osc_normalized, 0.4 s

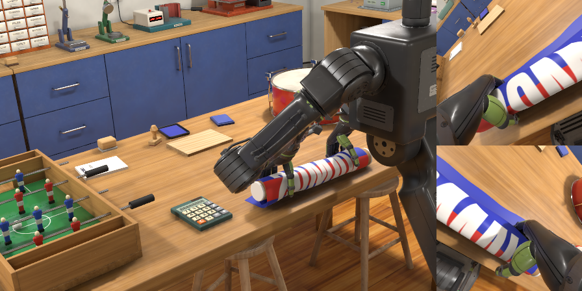R 335 -119 35, -40 0 -91, 91 1 -40, 83, tips 15 -1 125, 21 99 124, 4 95 125, -13 95 122, -27 95 107. L 344 136 31, -19 1 -98, -98 -1 19, 41, tips 15 -14 124, 21 -72 126, 4 -69 125, -12 -76 121, -27 -79 109. Base. Camera -843 1207 851, 75 -54 -39, -60 -79 -6

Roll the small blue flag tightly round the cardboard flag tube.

[0.002, 0.001, -0.013, 0.000, -0.445, 0.001, -0.67, 0.000, 0.000, 0.000, 0.000, -0.028, 0.007, 0.004, -0.007, 0.000, 0.000, 0.000, 0.000, 0.000, 0.000, 0.000, 0.000, 0.000, 0.000, 0.000, 0.000, 0.000, 0.46, 0.000, 0.000, 0.000, 0.000, 0.000, 0.000, 0.000, 0.000, 0.000, 0.000, 0.000, 0.000, 0.000, 0.000, 0.000, 0.000, 0.000, 0.000]
